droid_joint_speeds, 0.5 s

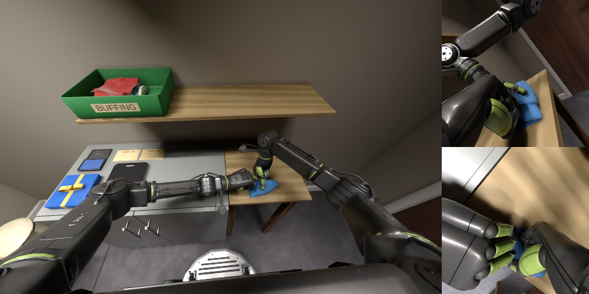R joints 44 33 -53 81 63 -104 33, 392 -211 834, -82 -4 -58, 57 6 -82, 4, tips 16 32 124, 16 57 125, 7 45 63, -10 43 56, -22 42 51. L joints 53 15 -98 82 26 6 27, 395 -177 837, 13 -60 -79, -15 78 -61, 0, tips 21 -44 80, 17 -46 124, 6 -43 74, -10 -40 66, -22 -38 60. Torso joints 475. Base. Camera 102 -8 1442, 66 -5 -75, -8 -100 0

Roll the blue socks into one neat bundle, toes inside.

[0.00, 0.01, 0.01, 0.04, 0.01, -0.02, 0.02, 1.00, -0.001, -0.008, 0.002, -0.002, 0.012, 0.004, 0.000, 0.001, 0.006, 0.000, -0.002, 0.006, 0.001, -0.004, 0.004, 0.00, 0.00, 0.00, 0.00, 0.00, 0.00, 0.00, 1.00, 0.000, 0.000, 0.000, 0.000, -0.004, 0.000, 0.000, 0.000, 0.000, 0.000, 0.000, 0.000, 0.000, 0.000, 0.000, 0.000, 0.000, 0.000, 0.000]
